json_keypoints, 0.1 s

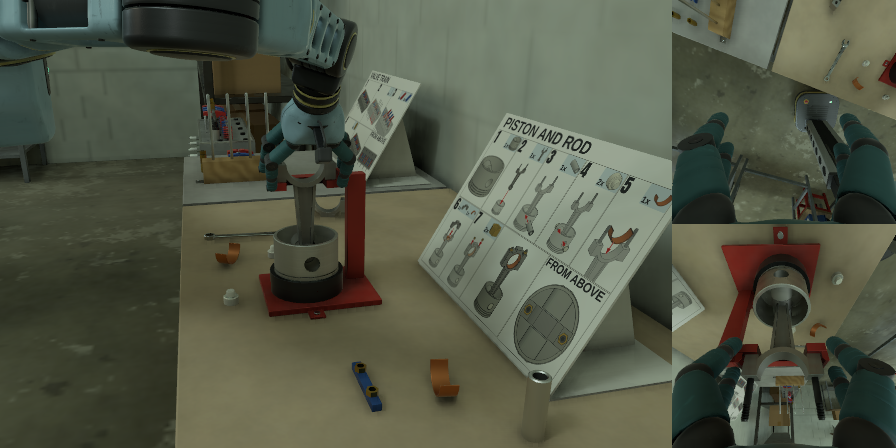R 431 -185 205, 18 51 -84, -94 34 1, 87, tips 19 -51 131, 19 52 131, -19 59 131, -19 -59 132. L 377 346 422, 0 0 -100, 0 -100 0, 112, tips 19 66 131, 19 -66 131, -19 -66 131, -19 66 131. Base. Camera 7 -914 416, 52 79 -33, 84 -55 0
{"right": {"points": [409.8, -246.7, 306.2, 481.5, -203.7, 204.8, 380.8, -166.9, 205.9], "thumb": [18.6, -51.4, 131.3], "index": [18.6, 52.0, 131.4], "middle": [-18.6, 59.1, 131.4], "ring": [-18.6, -58.9, 131.5]}, "left": {"points": [377.5, 345.6, 541.6, 377.2, 279.7, 421.6, 377.0, 411.4, 421.6], "thumb": [18.6, 66.1, 131.0], "index": [18.6, -66.1, 131.1], "middle": [-18.6, -66.1, 131.1], "ring": [-18.6, 66.1, 131.0]}, "base": [0.0, 0.0, 0.000]}

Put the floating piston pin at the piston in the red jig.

{"right": {"points": [395.7, -284.7, 326.4, 459.2, -238.6, 225.1, 374.9, -207.9, 226.0], "thumb": [18.6, -40.7, 131.3], "index": [18.6, 41.2, 131.3], "middle": [-18.6, 48.3, 131.4], "ring": [-18.6, -48.2, 131.4]}, "left": {"points": [377.1, 345.3, 541.7, 377.0, 279.5, 421.7, 376.8, 411.2, 421.8]}, "base": [0.1, 0.1, 0.000]}
